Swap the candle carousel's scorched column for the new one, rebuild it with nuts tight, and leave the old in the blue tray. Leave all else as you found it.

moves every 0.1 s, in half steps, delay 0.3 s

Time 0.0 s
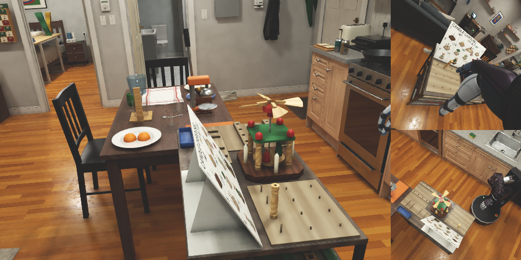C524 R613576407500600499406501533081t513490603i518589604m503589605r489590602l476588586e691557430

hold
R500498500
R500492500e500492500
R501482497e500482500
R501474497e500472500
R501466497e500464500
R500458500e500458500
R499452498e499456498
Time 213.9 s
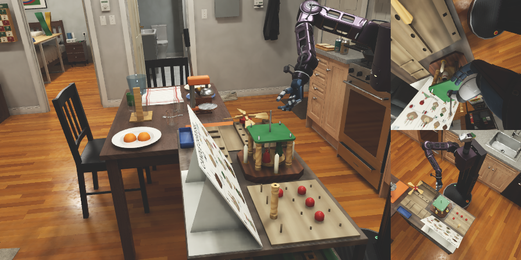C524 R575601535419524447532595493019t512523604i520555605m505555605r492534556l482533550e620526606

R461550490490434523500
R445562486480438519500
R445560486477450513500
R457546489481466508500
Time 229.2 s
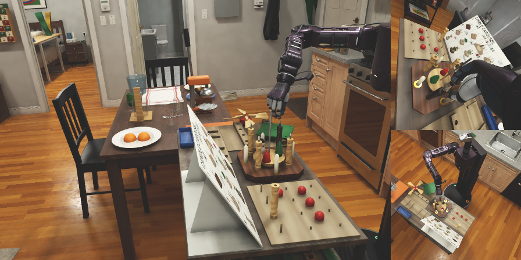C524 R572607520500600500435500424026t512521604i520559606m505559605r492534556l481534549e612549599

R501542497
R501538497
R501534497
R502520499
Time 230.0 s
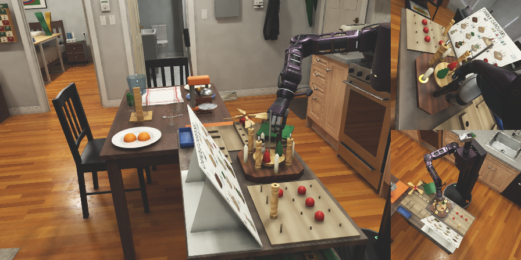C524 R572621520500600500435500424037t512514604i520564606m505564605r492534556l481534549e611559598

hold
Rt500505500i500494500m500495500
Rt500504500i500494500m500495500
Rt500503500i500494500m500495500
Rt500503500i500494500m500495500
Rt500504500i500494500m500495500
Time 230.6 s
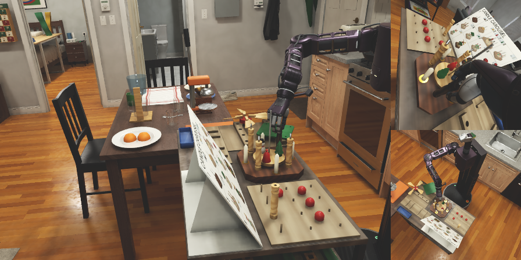C524 R572621520500600500435500424028t512519604i520559606m505559605r492534556l482533550e611559598

Ri500494500m500495500
Rt500504500i500499499m500497500
Rt500502500i499497499m500499499
Rt501507498i499495498m500497498r500500498l500500499
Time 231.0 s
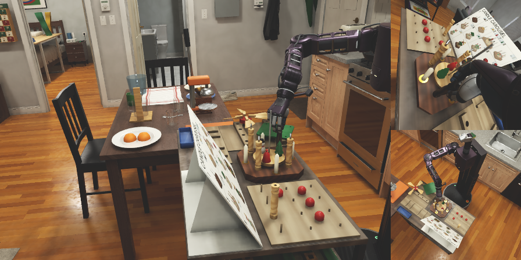C524 R572621520500600500435500424020t512522604i520553606m505554605r492534556l482533550e611559598

Rt501509498i499494499m500496498l500500498
Ri499494498r500500497l501500498
Ri499493498m500494498l501500498
R502488499t500507498i499494498m500495498r500500498l501500498
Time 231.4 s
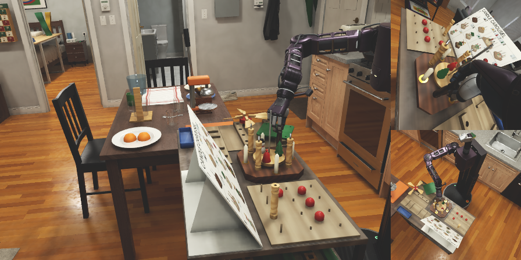C524 R572621520500600500435500424016t513524604i520552606m505553605r492534555l482533550e611559598

R502470499t500505499i499496499m500496499r500500498l500500498
R502450499i499496499r500500498l500500498
R502440499r500500498
R502436499r500501498l500501499
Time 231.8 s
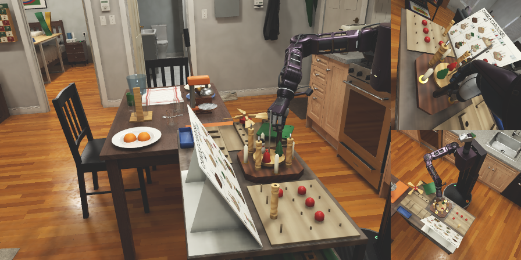C524 R572620520500600500435500424015t513524604i521551605m506553605r492533552l483533547e611558598

R502434499e500452500
R502434499e503450501
R501432497
R504434498t501507498r500501499l500500499
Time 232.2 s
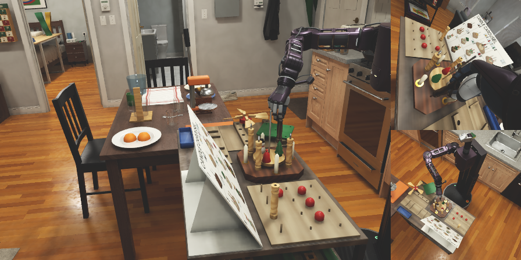C524 R572610520500600500435500424015t512524605i520551606m506553606r492533550l482533545e612552599

R502432499
R506434498503504497500
R509428501508512493500
R517420504513522488500e510428481
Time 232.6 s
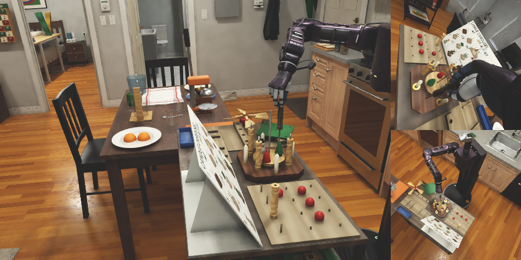C524 R572594520500600500435499424015t512524605i520550606m506552606r492535549l482534545e612542600

R525410507517530482500
R525416507518532482500m499496498
R519436505513524484500t501508498i499496499m499495498l500501500
R512460502509516490500t501509498r500501499l500501499
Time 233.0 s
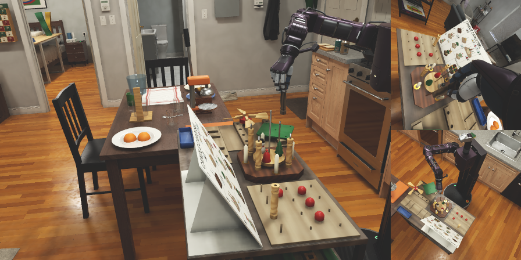C524 R574582521505600504429506430015t513524604i520550606m506552606r492535549l482534544e614532598

R505482502
hold
Rr499500499
hold
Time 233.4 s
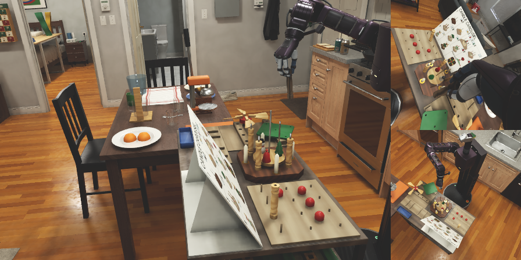C524 R578568523517598512419520445015t513524604i520550606m505552605r492536548l482535544e616521594

hold
B502500506
B504501518
B507502531
B511503544
B514504554
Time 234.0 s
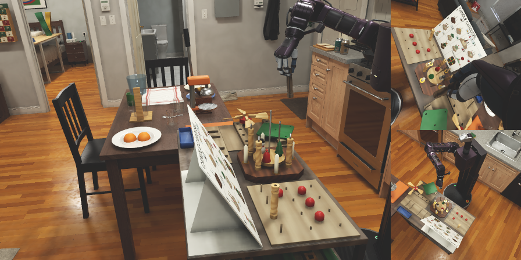C524 R578567523517598512419521444014t513524604i520550606m505552605r491536547l481535543e616520593

B515505563
B517506571
B518506576
B519506580
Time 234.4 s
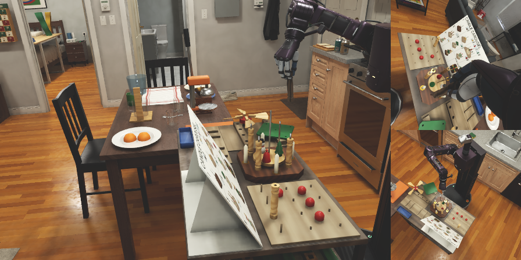C524 R575567510515598514426520435014t513524604i520550606m505552605r491536547l481535543e604520584

B519506580
B519506579
B518506574
Rt500509497 B516506568
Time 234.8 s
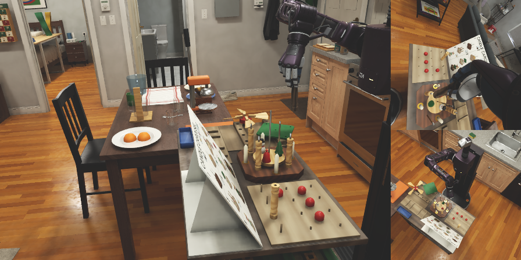C524 R573567485512598517442521421014t513524604i520550606m505552605r491536547l481535543e586520563

B515505561
B512504550
B510502539
B506502526
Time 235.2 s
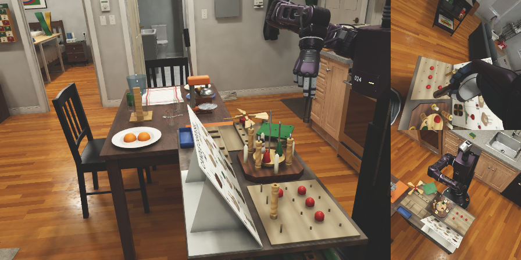C524 R576568463509598519458521411014t513524604i520550606m505552605r491536547l481535543e573520539

B503501513
hold
hold
hold
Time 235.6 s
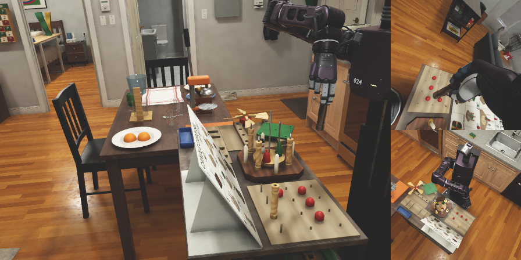C524 R581568446506598520471521406014t512524604i520550606m505552605r491536547l481535543e568520525

hold
hold
R504500498
hold
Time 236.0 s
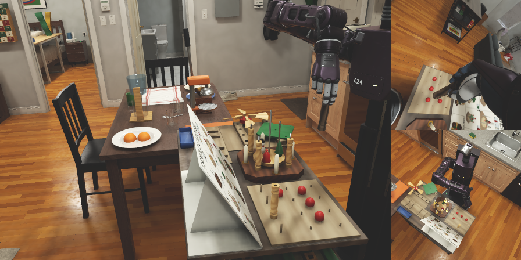C524 R582567446506598520472521406014t512524604i520550606m505552605r491536547l481535543e567520524

hold
hold
R491498521498508501500
R479498545497520503500t499508498
R462496576494532507500
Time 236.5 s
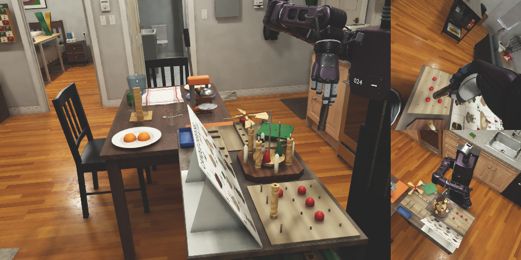C524 R582567446506598520472521406014t512524604i520550606m505552605r491536547l481535543e567520524

R451496593494540507500e496472597
R447496604494544507500e506464605
R449496603492544507500e509474607
R449496603492544507500e508490605
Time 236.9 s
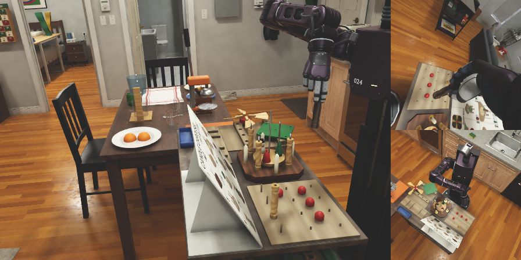C524 R578567454506598517460518410014t512524604i520550606m505552605r491536547l481535543e565519533

R447496604494544507500e517490601
R445496604494544507500t502509498e527488597
R447496604495544509500e533488592
R446500602497542510500e534494583
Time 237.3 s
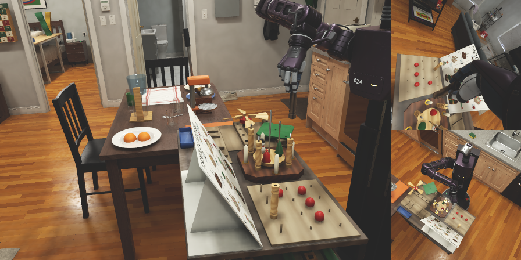C524 R566567475505599509434510426014t511524604i520550606m505552605r491536547l481535543e566514555

R443506599501540508500e528508575
R439514594506536509500e518522566
R436522591509530511500e512530556
R433530585516524513500e507530545
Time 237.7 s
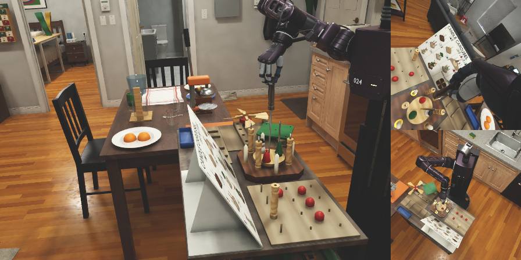C524 R555567496502600503414504449014t512524604i520550606m505552605r491536547l481535543e572513574

R430536582521520513500e504530531
R430542578524518512500e499528520
R429546574527514513500e495526513
R429548574527514513500e492526507
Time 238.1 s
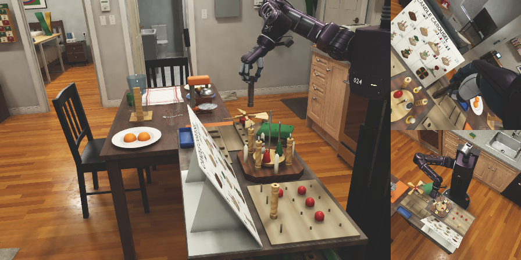C524 R542571515497600508405499469014t512524604i520550606m505552605r491536547l481535543e575518586

R429548574527512513500
R429548576527512513500
R428548577527512513500
R429548574527512513500
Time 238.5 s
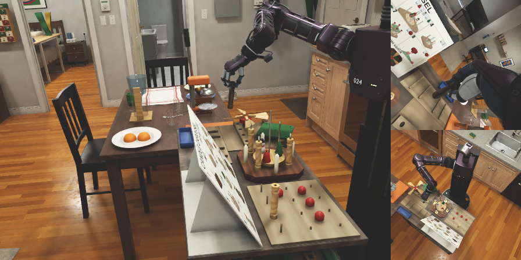C524 R529579530491597523403496478014t512524604i520550606m505552605r491536547l481535543e575523589

R428550572527512513500
R428556566526512511500
R426564558525510509500e471556475
R425574548525506507500e469570472
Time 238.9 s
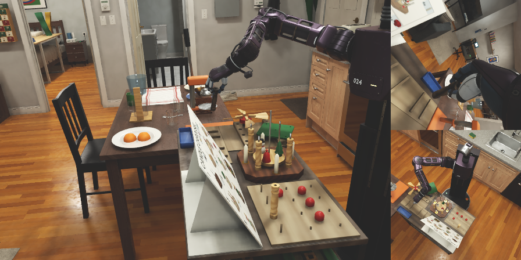C524 R512590548486590542401491487014t512524604i520550606m505552605r491536547l481535543e572530589

R428582540524504505500e466576460
R430586530521502504500e469574450
R436586524519502505500
R450570516517500504500e479574448
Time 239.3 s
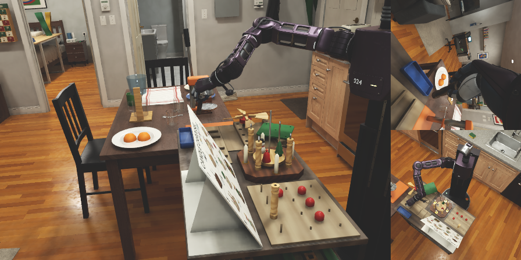C524 R499601560485582556401487492014t512524604i520550606m505552605r491536547l481535543e567540584

R464548508512500502500e488558460
R484526504
hold
hold
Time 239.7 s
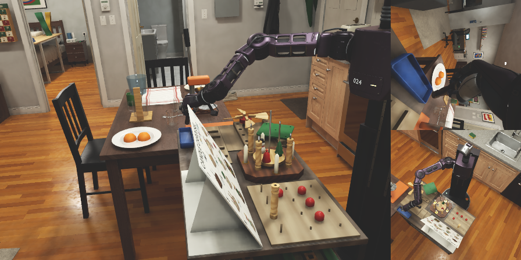C524 R485618567485573567401486493014t512524604i520550606m505552605r491536547l481535543e561554574

hold
R501498497
hold
hold
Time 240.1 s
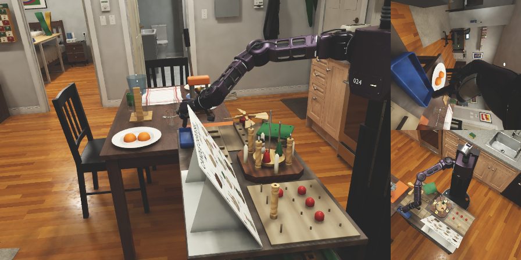C524 R482622568485570570401486492014t512524604i520550606m505552605r491536547l481535543e561558571

hold
hold
Rt500508498m500494498
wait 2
R502514495
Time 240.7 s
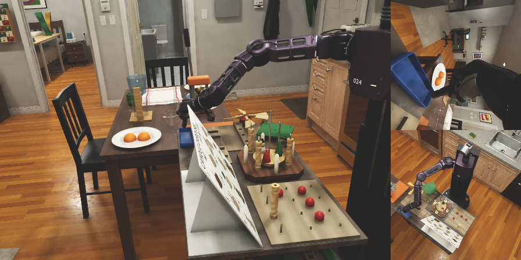C524 R482622568485570569401486492014t512524604i520550606m505552605r491536547l481535543e560558571

R501530493
R501542493
R502542495
R503538492
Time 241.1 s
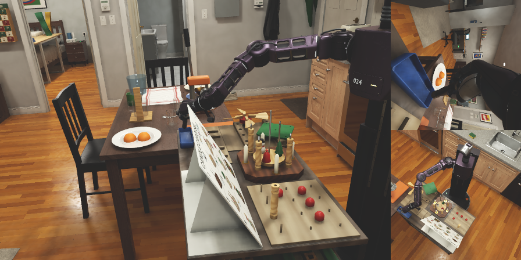C524 R482624568485570569401486492014t512524604i520550606m505552606r491536547l481535543e560559570

R504530488
R504526483
R503526481
R504526483
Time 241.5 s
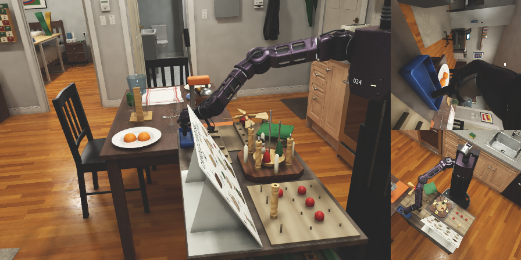C524 R482632567485570570401486493014t512524604i520550606m505552606r491536547l481535543e560565566

R505524485
R505524487
R504522490
R503522490
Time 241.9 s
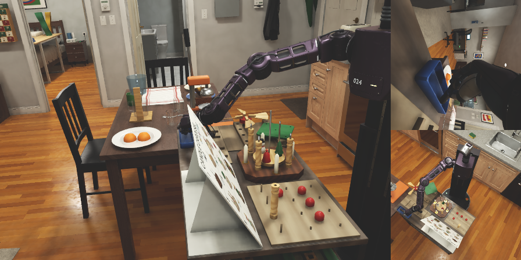C524 R482638563485570570401486492014t512524604i520550606m505552606r491536547l481535543e560569562

R503520490
R504514494
hold
hold
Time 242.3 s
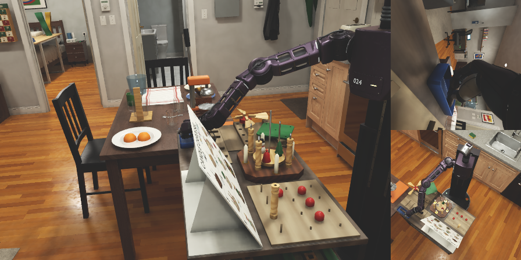C524 R482643561485570570401486492014t512524604i520549606m505552606r491536547l481535543e561574558

hold
Rt500504499i500499500m500497499
Rt500499500i500499500m500499500
Rt500498500i500502500m500502500
Rt500496500i500504500m500504500
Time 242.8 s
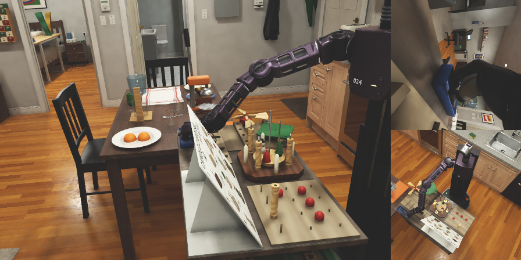C524 R482645561485570570401486492014t512524604i520550606m505552606r491536547l481535543e561576556

hold
hold
hold
Rt501498500
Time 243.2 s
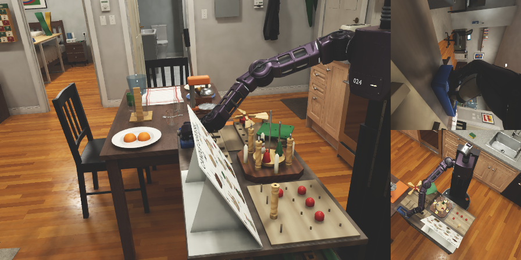C524 R482645561485570570401486492018t512522604i520551606m505554606r491536547l481535543e561575556

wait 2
R502488499
R502470499
R502452499t500501501i500504500m500501500r500500501l500500501e495458526
R506442498500498500500t500503500e493450531
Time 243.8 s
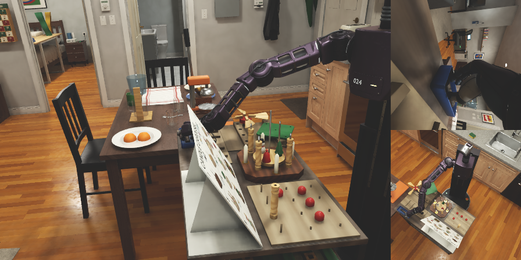C524 R482645561485570570401486492023t512520604i520554606m505556606r491536547l481535543e561575556

R511436495492496497500i500503499r500499505l501498504e497440546
R521430489477490490500t500502500r500499503l501499503
R534422482464486485500l501498503
R543412478456482481500r501498503l501499502
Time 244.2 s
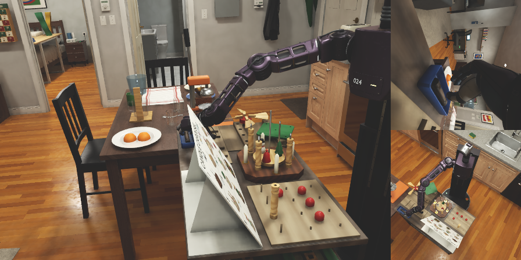C524 R482638561484570569401486492025t512519604i520556606m505557606r491536548l481535544e560569561

R546410475451480481500l501499502
R545410473449480480500
R546410469450480479500r500500501l500500501e540458568
R550412463452478478500r500501501l500500501
